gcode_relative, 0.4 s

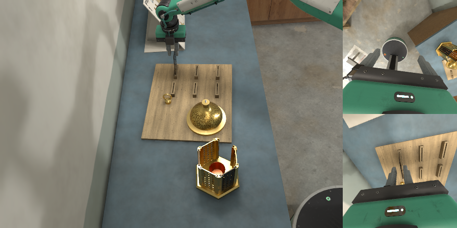R 215 -949 134, 0 0 -100, -68 73 0, 20. L 500 -28 400, 0 0 -100, 0 -100 0, 110. Base. Camera 788 -156 1026, -33 -50 -80, -75 65 -10

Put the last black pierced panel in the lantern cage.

T1 G91 G1 X0.2 Y0.7 Z-8.5
